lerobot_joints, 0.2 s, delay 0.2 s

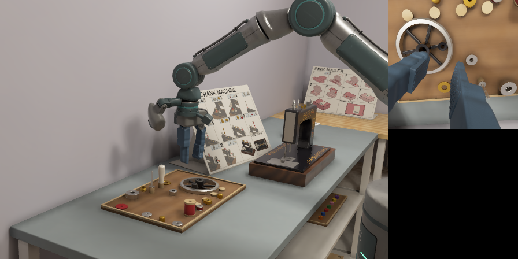R joints 16 46 78 0 56 29, 657 -182 115, -1 0 -100, 70 71 -1, 34. Torso joints 167. Base. Camera 498 1157 521, 10 -97 -23, -99 -11 5
{"j1.pos": 16.1, "j2.pos": 46.2, "j3.pos": 78.2, "j4.pos": -0.3, "j5.pos": 56.0, "j6.pos": 28.7, "grip.pos": 38, "t1.pos": 167.2, "forward.pos": 0.0, "left.pos": 0.0, "turn_left.pos": 0.0}

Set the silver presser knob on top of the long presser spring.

{"j1.pos": 12.3, "j2.pos": 54.8, "j3.pos": 71.5, "j4.pos": 0.0, "j5.pos": 53.8, "j6.pos": 28.7, "grip.pos": 38, "t1.pos": 167.2, "forward.pos": 0.0, "left.pos": 0.0, "turn_left.pos": 0.0}
